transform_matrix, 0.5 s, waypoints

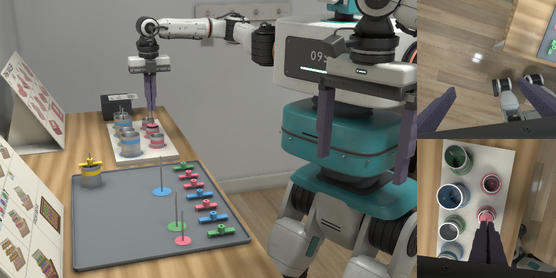R 185 -627 923, 0 0 -100, -91 41 0, 2. L 362 247 1056, 0 0 -100, 0 -100 0, 128. Base. Camera 991 607 1351, -61 -71 -35, -76 65 -1
right matrix: -0.412 -0.911 -0.002 0.185 -0.911 0.412 -0.002 -0.627 0.003 0.001 -1.000 0.923; gripper: 0.002
left matrix: 1.000 0.000 0.000 0.362 0.000 -1.000 0.000 0.247 0.000 0.000 -1.000 1.056; gripper: 0.128
base: 0.000 0.000 0.000

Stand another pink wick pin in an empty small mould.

right matrix: -0.412 -0.911 0.000 0.185 -0.911 0.412 -0.003 -0.626 0.003 -0.001 -1.000 0.882; gripper: 0.000
